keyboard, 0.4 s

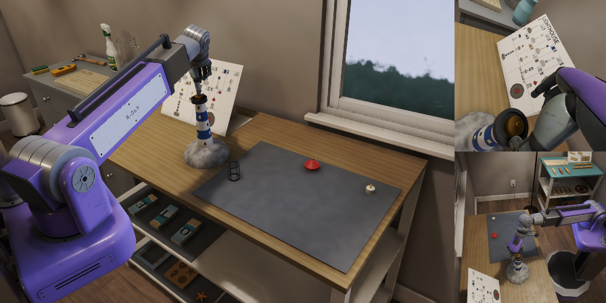R -145 486 1179, 0 100 0, -10 0 99, 42, tips 15 6 120, 15 90 121, 6 36 87, -9 32 78, -18 32 71. Camera 1565, -5 54 84, 100 9 0

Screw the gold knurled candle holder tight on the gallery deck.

> d3 f3 s12 x22 thumb 1 10 -8 index 2 -13 -12
